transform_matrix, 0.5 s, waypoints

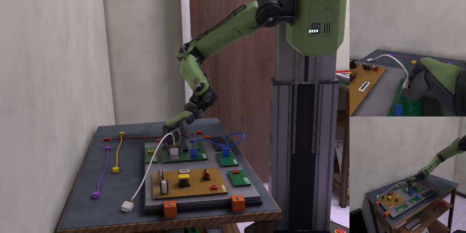R 396 -497 837, 51 1 -86, 11 -99 6, 9, tips 17 31 124, 15 65 125, 7 45 62, -11 43 56. Base. Camera 1527 -345 1271, -96 -12 -27, -11 99 -5
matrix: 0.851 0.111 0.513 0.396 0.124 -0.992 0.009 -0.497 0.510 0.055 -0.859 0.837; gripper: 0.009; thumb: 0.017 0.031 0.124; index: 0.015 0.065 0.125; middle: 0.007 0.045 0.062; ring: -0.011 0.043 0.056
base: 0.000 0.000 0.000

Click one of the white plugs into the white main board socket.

matrix: 0.838 0.199 0.508 0.397 0.200 -0.978 0.053 -0.499 0.507 0.058 -0.860 0.835; gripper: 0.000; thumb: 0.016 0.052 0.117; index: 0.018 0.045 0.118
